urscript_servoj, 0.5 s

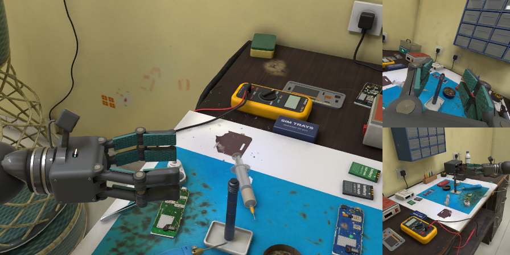R joints 46 64 130 111 14 10 59, 859 -290 181, 87 50 0, 50 -87 0, 65. Torso joints 510. Camera 1071 -666 570, -34 72 -60, 91 42 0
servoj([0.7942, 1.1249, 2.2771, 1.9330, 0.2440, 0.1832, 1.0251])
rq_move(107)
set_torso([0.510])

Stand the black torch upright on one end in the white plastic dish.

servoj([0.8008, 1.1265, 2.2718, 1.9316, 0.2482, 0.1807, 1.0247])
